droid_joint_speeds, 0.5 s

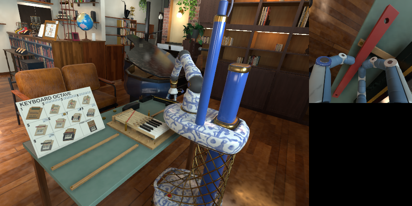R joints 43 61 -3 79 0 42 -133, 438 -385 12, -6 0 -100, 1 100 0, 15, tips 0 -23 133, 7 9 130, -8 9 130. Torso joints 575. Base. Camera -363 1015 650, 54 -75 -38, -79 -61 8

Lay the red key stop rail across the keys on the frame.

[-0.02, -0.11, -0.01, 0.06, -0.01, 0.05, 0.03, 1.00, 0.000, 0.000, 0.000, -0.003, 0.003, -0.003, 0.005, 0.001, -0.004, 0.000, 0.000, 0.000, 0.000]
